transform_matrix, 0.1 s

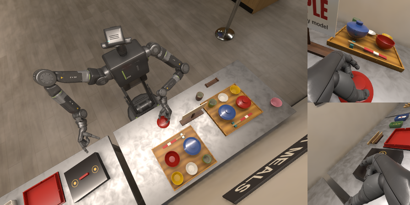R 382 -494 250, 79 34 -50, 39 -92 -1, 67, tips 15 -9 124, 15 102 125, 6 44 74, -10 40 66, -22 40 59. L 438 32 60, 40 -71 -59, -88 -48 -1, 36, tips 15 -12 125, 15 -82 126, 6 -43 74, -10 -40 66, -22 -38 59. Base. Camera 764 -127 1215, -40 13 -91, 51 86 -10
right matrix: 0.466 0.389 0.795 0.382 0.191 -0.921 0.339 -0.494 0.864 -0.006 -0.503 0.250; gripper: 0.067; thumb: 0.015 -0.009 0.124; index: 0.015 0.102 0.125; middle: 0.006 0.044 0.074; ring: -0.010 0.040 0.066; little: -0.022 0.040 0.059
left matrix: 0.275 -0.876 0.396 0.438 -0.520 -0.482 -0.705 0.032 0.808 -0.012 -0.588 0.060; gripper: 0.036; thumb: 0.015 -0.012 0.125; index: 0.015 -0.082 0.126; middle: 0.006 -0.043 0.074; ring: -0.010 -0.040 0.066; little: -0.022 -0.038 0.059
base: 0.000 0.000 0.000

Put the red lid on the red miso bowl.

right matrix: 0.465 0.389 0.795 0.382 0.193 -0.921 0.338 -0.494 0.864 -0.004 -0.504 0.250; thumb: 0.014 -0.009 0.124; middle: 0.006 0.044 0.073; little: -0.021 0.040 0.059
left matrix: 0.274 -0.877 0.395 0.439 -0.522 -0.480 -0.705 0.033 0.808 -0.013 -0.590 0.057; gripper: 0.035; thumb: 0.015 -0.013 0.125; index: 0.015 -0.081 0.126; little: -0.021 -0.038 0.059
